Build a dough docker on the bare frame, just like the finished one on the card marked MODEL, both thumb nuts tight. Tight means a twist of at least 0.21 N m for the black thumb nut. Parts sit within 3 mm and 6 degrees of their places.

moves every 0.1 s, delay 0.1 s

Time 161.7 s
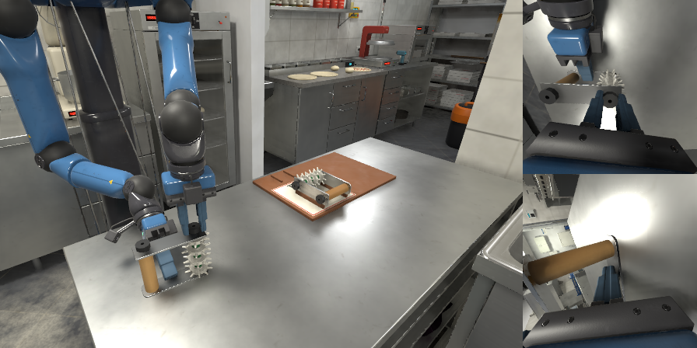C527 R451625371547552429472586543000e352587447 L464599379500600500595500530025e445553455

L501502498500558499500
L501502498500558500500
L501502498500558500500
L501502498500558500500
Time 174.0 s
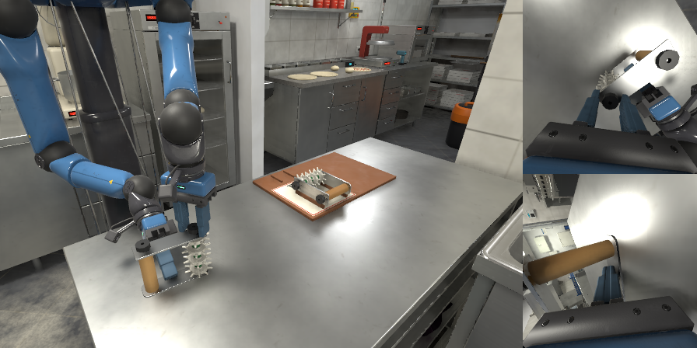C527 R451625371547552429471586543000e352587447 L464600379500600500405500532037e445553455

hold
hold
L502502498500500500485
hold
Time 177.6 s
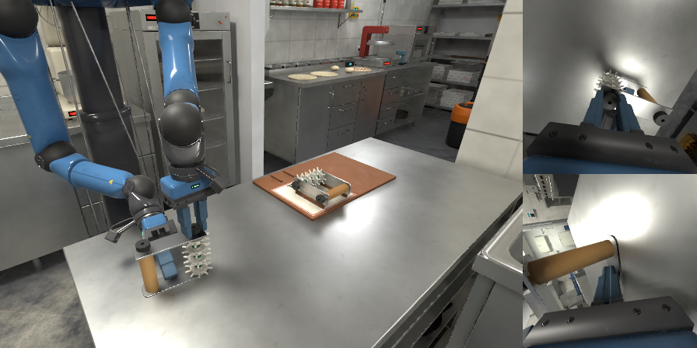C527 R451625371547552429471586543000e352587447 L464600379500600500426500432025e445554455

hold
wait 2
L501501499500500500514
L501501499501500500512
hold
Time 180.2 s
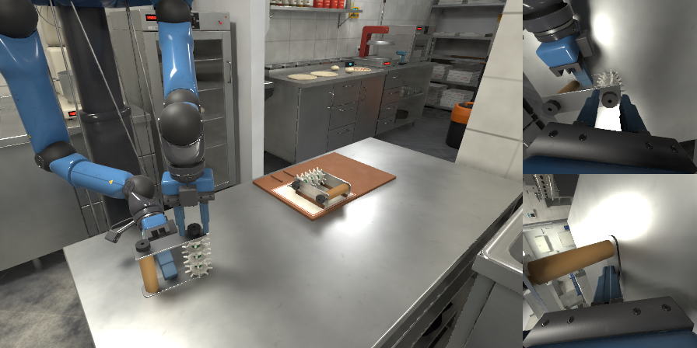C527 R451625371547552429472586543000e352587447 L464600379500600500595500531037e445553455

L502501498500445500500
L501501498500445500500
L501501499500445500500
L501501499500445500500
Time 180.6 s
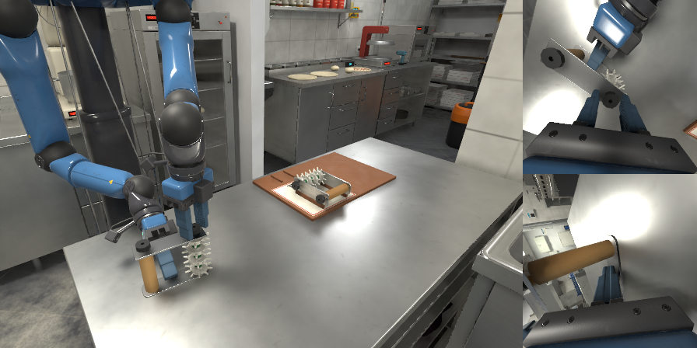C527 R451625371547552429472586543000e352587447 L464600379500600500540500592037e445553455

L501501499500445501500
L501502498500445501500
L502502498500445500500
L502501498500445500500
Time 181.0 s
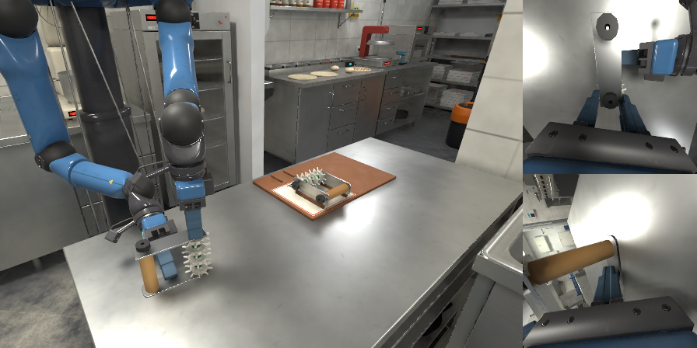C527 R451625371547552429472586543000e352587447 L464600379500600500458500591037e445553455

L501501499500445500500
L501501499500458500500
L501501499500480500500
hold
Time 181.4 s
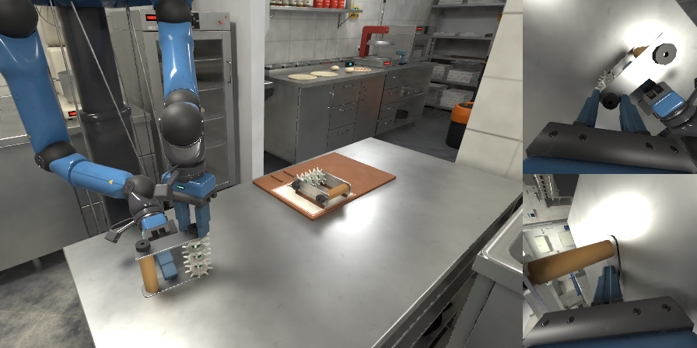C527 R451625371547552429472586543000e352587447 L464600379500600500407500536037e445554455

hold
L501502498500500500485
hold
hold
hold
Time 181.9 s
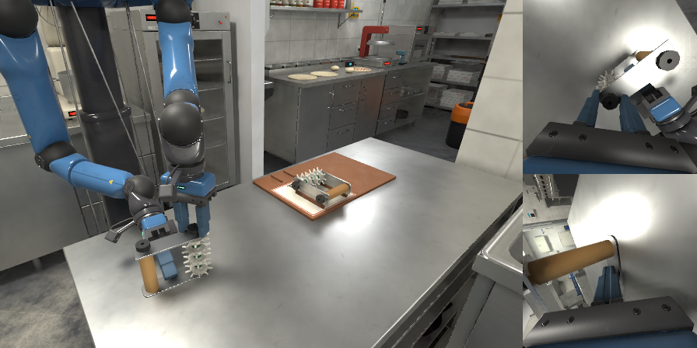C527 R451625371547552429472586543000e352587447 L464600379500600499405501532033e445554455

hold
hold
L502501498501504500496
L502501499501524500500
L502501499500545500500
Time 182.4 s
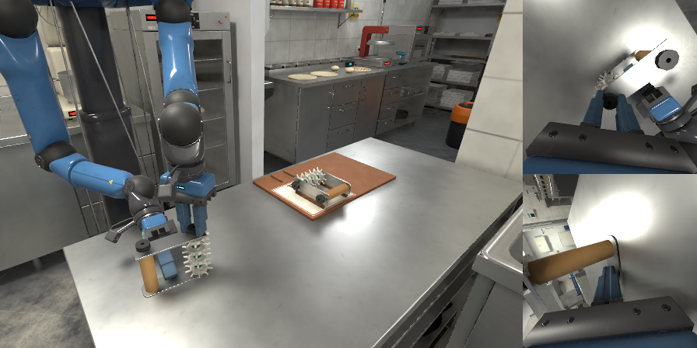C527 R451625371547552429472586543000e352587447 L464600379500600500405500533025e445554455

L502501499500553500500
L502501499500555500500
L502501499500555500500
L502501498500555500500
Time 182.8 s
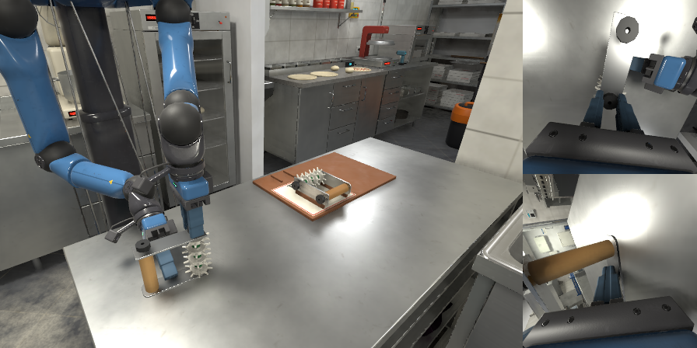C527 R451625371547552429472586543000e352587447 L464600379500600500455500589025e445554455

L502501498500555500500
L502501498500555500500
L502501498500555500500
L502501498500555500500
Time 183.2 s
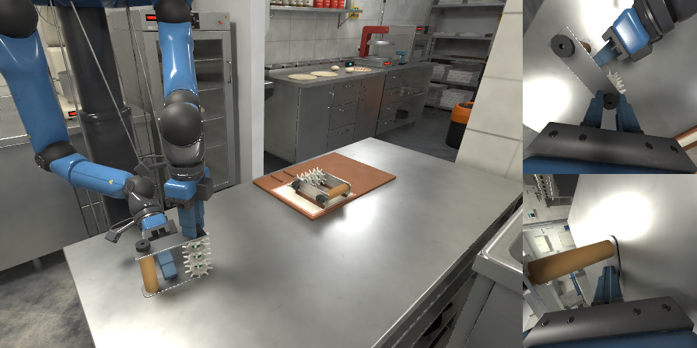C527 R451625371547552429472586543000e352587447 L464600379500600500537500593025e445554455

L502501497500555500500
L502501497500555500500
L502501497500555499500
L502501497500555499500
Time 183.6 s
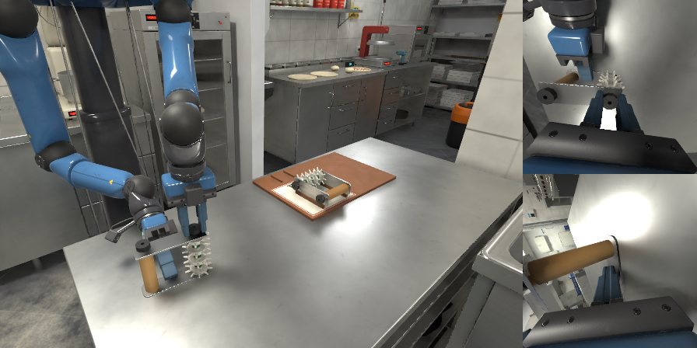C527 R451625371547552429472586543000e352587447 L464600379500600500594500534025e445554455

L501501497500555500500
L501501497500555500500
L501501497500555500500
L501501497500555500500
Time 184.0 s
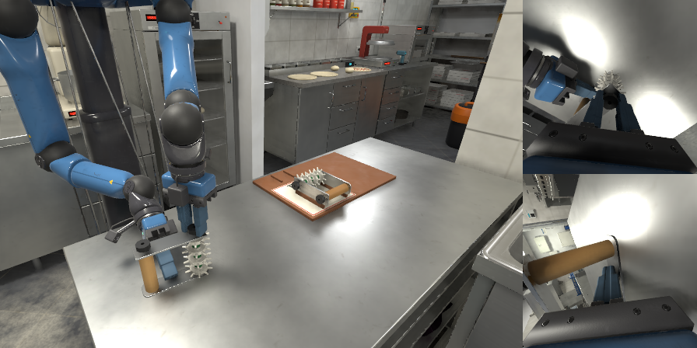C527 R451625371547552429471586543000e352587447 L464600379500600500593500462025e445554455

L500501497500555500500
L500501497500555500500
L500501498500556500500
L500501498500556500500
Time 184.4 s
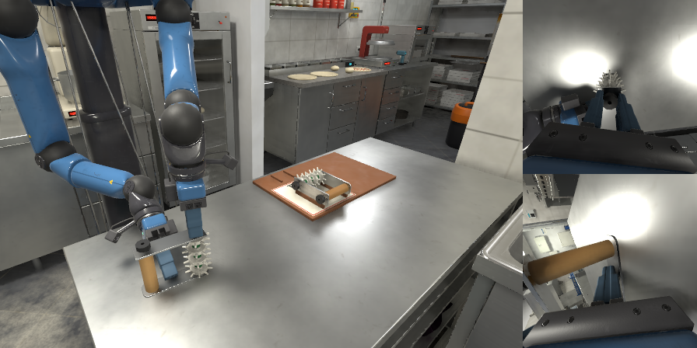C527 R451625371547552429471586543000e352587447 L464600379500600500523500403025e445553455

L500501498500555500500
L500501498500555500500
L500501498500555500500
L500501499500551500500
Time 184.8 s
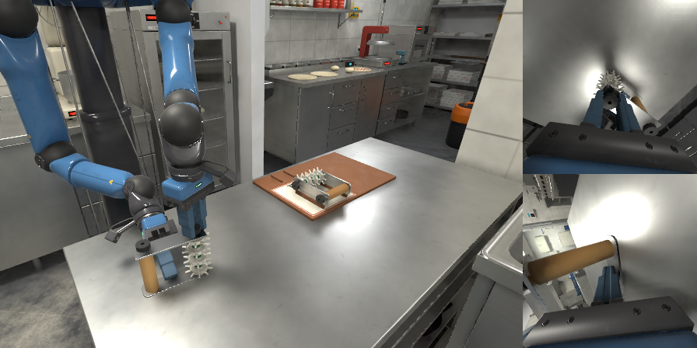C527 R451625371547552429471586543000e352587447 L464600379500600500442500419025e445554455

L500501499500532500500
hold
hold
hold
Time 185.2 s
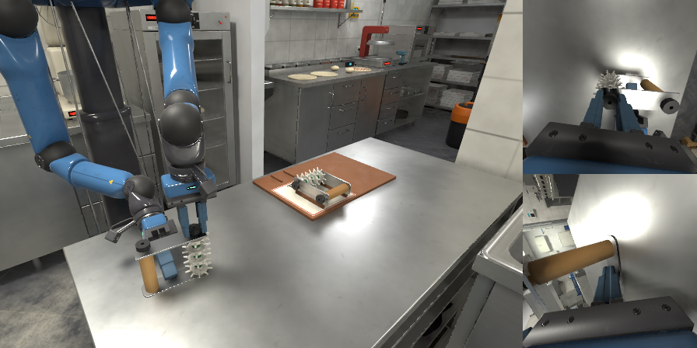C527 R451625371547552429471586543000e352587447 L464600379500600500410500456025e445554455

L501501499500500501514
L501501499500500501512
hold
hold
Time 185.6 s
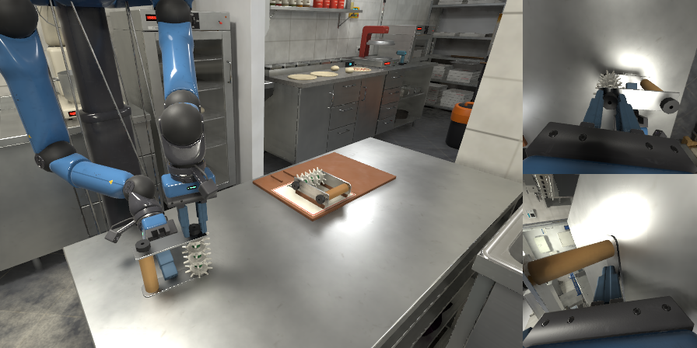C527 R451625371547552429472586543000e352587447 L464600379500600499410500456030e445554455

hold
hold
L501501498501487500500
L501501498501464500500
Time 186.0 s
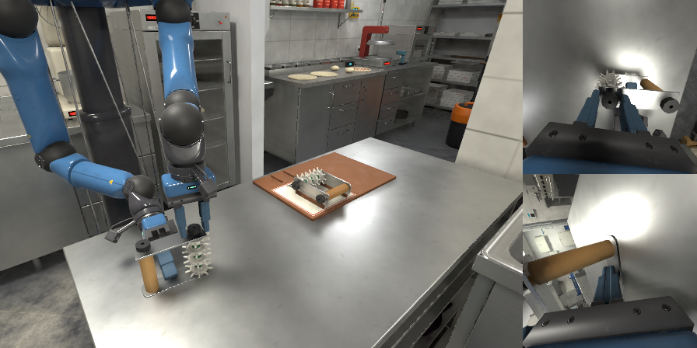C527 R451625371547552429472586543000e352587447 L464600379500600500411500454037e445554455

L502501498500449500500
L502501498500445500500
L502501498500445500500
L501501498500445500500
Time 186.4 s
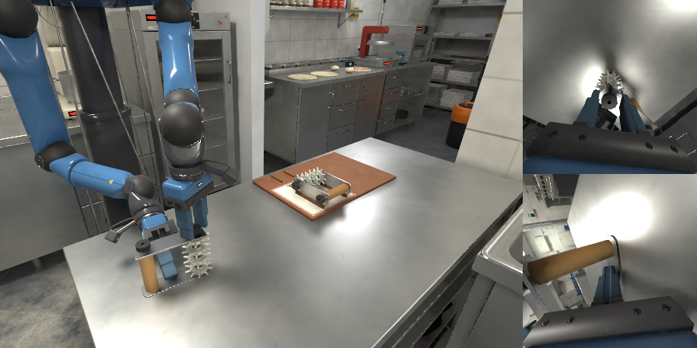C527 R451625371547552429472586543000e352587447 L464600379500600500468500405037e445553455

L501502499500444500500
L501502499500444500500
L501501499500444501500
L501501498500444501500
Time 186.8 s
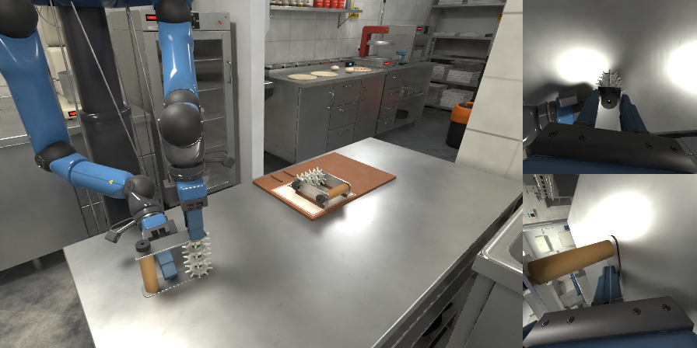C527 R451625371547552429472586543000e352587447 L464600379500600500550499414037e445554455

L502502498501444500500
L502501498501445500500
L501501499500445500500
L501501499500444500500
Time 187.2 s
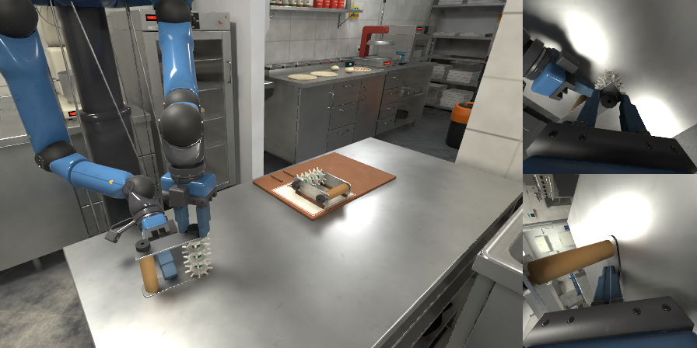C527 R451625371547552429472586543000e352587447 L464600379500600500598500481037e445553455

L501501499500444500500
L502501498500444500500
L501502498500445501500
L501501498500445501500
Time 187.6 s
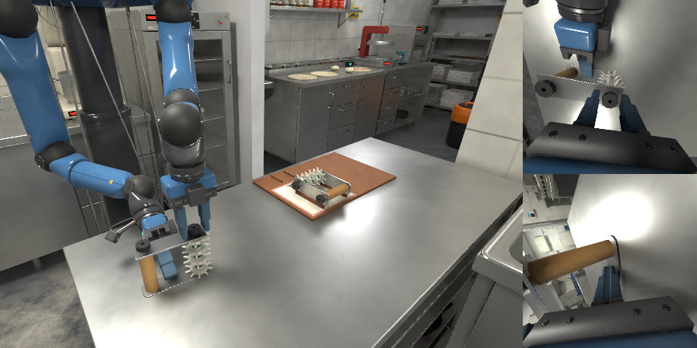C527 R451625371547552429472586543000e352587447 L464600379500600500578500562037e445553455

L502501499500444500500
L502501499500444500500
L501501499500445500500
L501501498500444500500
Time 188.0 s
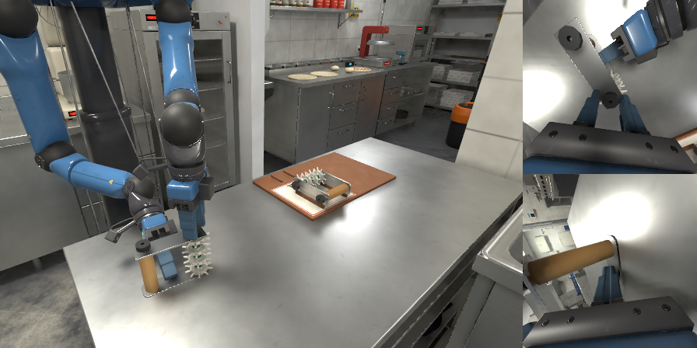C527 R451625371547552429472586543000e352587447 L464600379500600500505500600037e445553455

L501502498500457500500
L501502498500480500500
L501501499
hold
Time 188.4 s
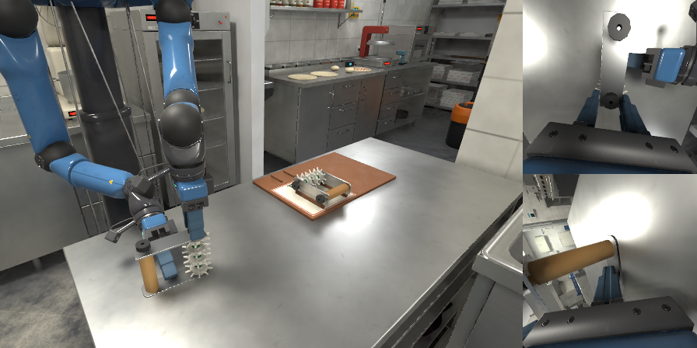C527 R451625371547552429472586543000e352587447 L464600379500600500456500590037e445553455

hold
L501502498500500501485
hold
L502501499500500500500
hold
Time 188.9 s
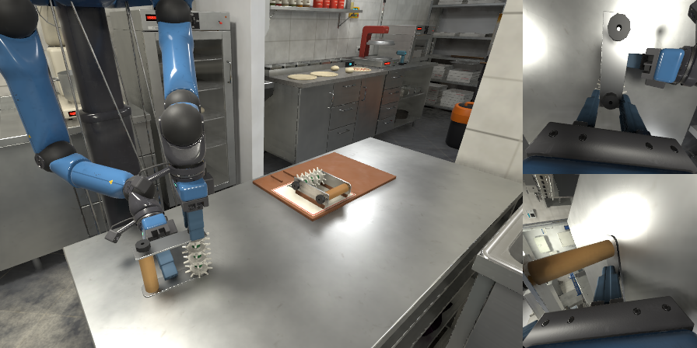C527 R451625371547552429472586543000e352587447 L464600379500600500456500590033e445553455

hold
hold
L502501498500513500496
L502501498500535500500
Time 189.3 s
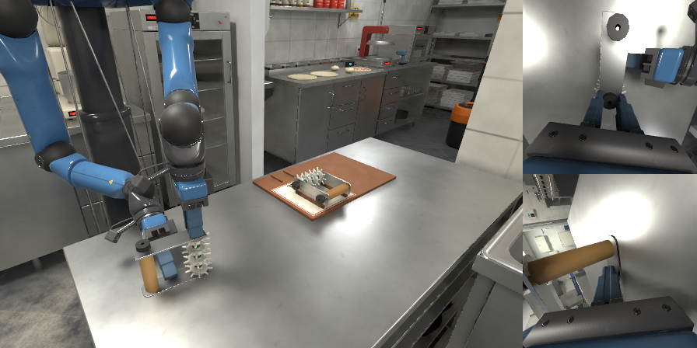C527 R451625371547552429472586543000e352587447 L464600379500600500456500590025e445554455

L502501498500551500500
L502501498500556500500
L501501498500556500500
L501501498500556500500
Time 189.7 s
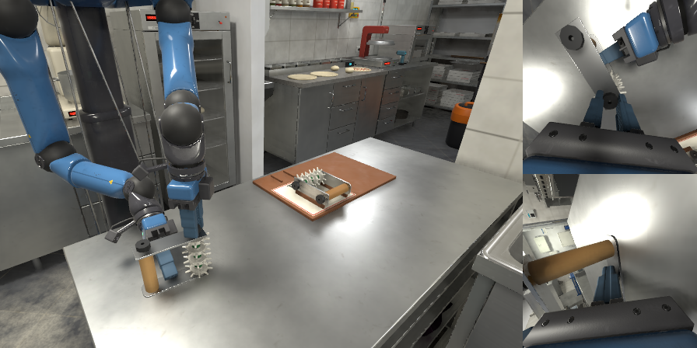C527 R451625371547552429472586543000e352587447 L464600379500600500522500598025e445554455

L501501498500556500500
L501501498500556500500
L501501498500556500500
L501501498500555500500
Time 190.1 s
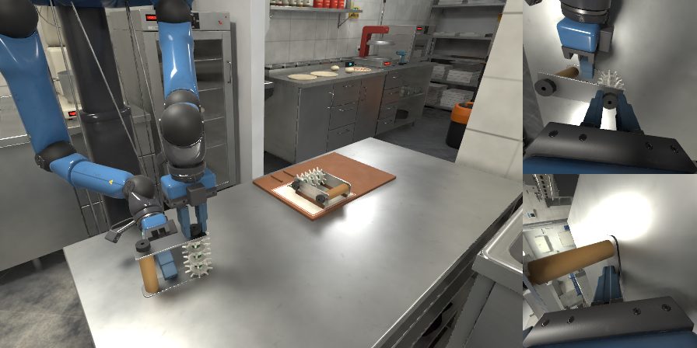C527 R451625371547552429471586543000e352587447 L464600379500600500588500547025e445554455

L501501498500555500500
L501501498500556500500
L501501498500556500500
L501501498500556500500
